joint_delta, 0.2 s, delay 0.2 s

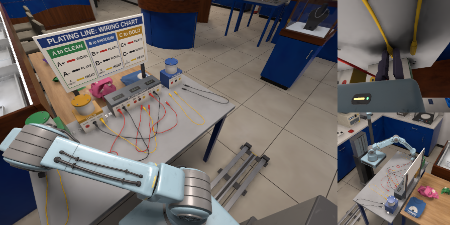R joints -42 63 -17 72 -2 40 27, 643 338 16, 27 -4 -96, 14 99 0, 10. Torso joints 547. Base. Camera 0 132 715, 52 -45 -73, -65 -76 0

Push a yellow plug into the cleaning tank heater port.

R487468496537499495504490 B500500500
